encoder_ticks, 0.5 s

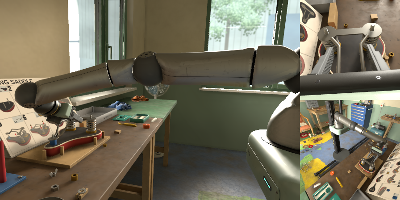R joints 15 88 61 40 -120 97 -66, 758 -165 114, 1 -85 -53, -100 -2 0, 63. Torso joints 556. Base. Camera 269 483 313, 25 -96 -15, -97 -26 3
2218,3052,2742,2497,687,3153,1300,63,556,0,0,2048

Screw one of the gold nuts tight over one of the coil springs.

2288,2989,2783,2611,746,3122,1233,63,556,0,0,2048
